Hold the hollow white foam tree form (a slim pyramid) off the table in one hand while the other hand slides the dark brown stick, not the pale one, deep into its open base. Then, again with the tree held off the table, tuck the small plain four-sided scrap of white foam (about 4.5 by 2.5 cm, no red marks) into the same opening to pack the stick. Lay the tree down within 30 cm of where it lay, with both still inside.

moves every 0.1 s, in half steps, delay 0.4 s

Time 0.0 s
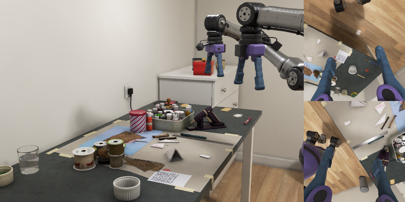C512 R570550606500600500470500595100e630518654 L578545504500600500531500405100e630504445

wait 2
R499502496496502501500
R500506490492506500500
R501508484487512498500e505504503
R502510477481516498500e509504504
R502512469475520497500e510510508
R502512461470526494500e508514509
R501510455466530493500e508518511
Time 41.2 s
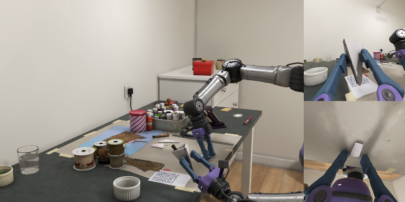C512 R564634581530593481555499583034e599551643 L532606513439456565578478558034e641614456

hold
hold
hold
R500504498500500500495
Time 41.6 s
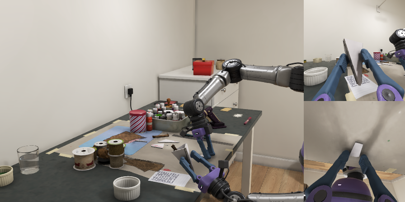C512 R564634582530593481555499583027e599551643 L532606513439456565578478558034e641614456

hold
hold
hold
R500504500498500500497
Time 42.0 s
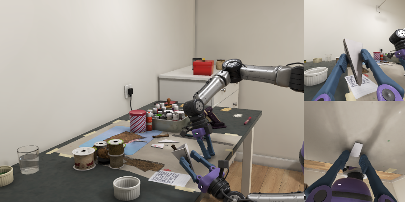C512 R564634582530593481555499583027e599551643 L532606513439456565578478558034e641614456

hold
hold
hold
hold
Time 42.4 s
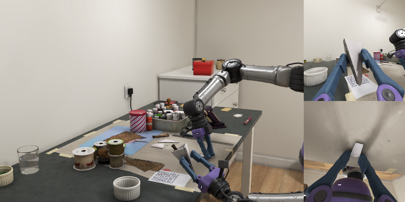C512 R564634581531593481555499583022e599551643 L532606513439456565578478558034e641614456

hold
hold
Le496494493
hold
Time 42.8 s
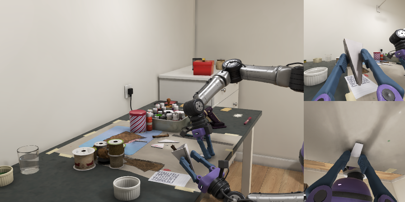C512 R564634582531593480555499583021e599551643 L532606513439456565578478558034e641614456

R500496498 Le493492487
R500478498
R498454498500494502500 L500500498502500502500
R493432493503482505500 L502500500505500503500
